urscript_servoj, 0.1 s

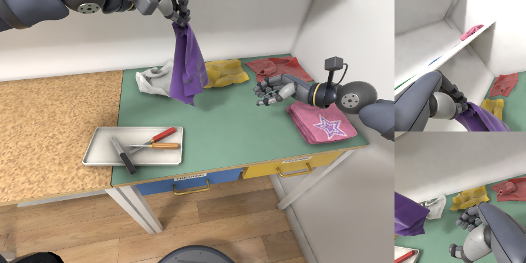R joints 61 61 -67 105 -88 27 -130, 575 -142 961, -2 84 -55, 100 2 0, 39, tips 15 20 124, 21 73 126, 4 74 126, -12 75 121, -28 76 109. L joints 115 50 -99 113 59 -36 54, 593 79 1161, 47 -32 -82, -69 46 -57, 0, tips 14 -40 125, 19 -52 126, 4 -50 125, -12 -47 122, -28 -49 109. Torso joints 639. Base. Head 5 52. Camera 125 7 1343, 61 5 -79, 9 -100 0
servoj([1.0596, 1.0634, -1.1766, 1.8285, -1.5356, 0.4755, -2.2614]) # right
rq_move(152) # right
set_thumb([0.015, 0.020, 0.124]) # right
set_index([0.021, 0.073, 0.126]) # right
set_middle([0.004, 0.074, 0.126]) # right
set_ring([-0.012, 0.075, 0.121]) # right
set_little([-0.028, 0.076, 0.109]) # right
servoj([2.0155, 0.8705, -1.7204, 1.9664, 1.0252, -0.6273, 0.9485]) # left
rq_move(255) # left
set_thumb([0.014, -0.040, 0.125]) # left
set_index([0.019, -0.052, 0.126]) # left
set_middle([0.004, -0.050, 0.125]) # left
set_ring([-0.012, -0.047, 0.122]) # left
set_little([-0.028, -0.049, 0.109]) # left
set_torso([0.639])
set_base([0.000, 0.000, 0.0000])
set_head([0.0863, 0.9064])

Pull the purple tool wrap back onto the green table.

servoj([1.0728, 1.0737, -1.1956, 1.8691, -1.6629, 0.4598, -2.1106]) # right
rq_move(183) # right
set_thumb([0.016, 0.030, 0.123]) # right
set_index([0.020, 0.067, 0.125]) # right
set_middle([0.004, 0.071, 0.125]) # right
set_ring([-0.012, 0.072, 0.121]) # right
set_little([-0.028, 0.074, 0.109]) # right
servoj([2.0075, 0.8284, -1.6921, 1.9923, 0.9171, -0.7791, 1.1141]) # left
set_thumb([0.017, -0.064, 0.116]) # left
set_index([0.020, -0.037, 0.120]) # left
set_middle([0.004, -0.045, 0.123]) # left
set_base([0.000, 0.000, -0.0004])
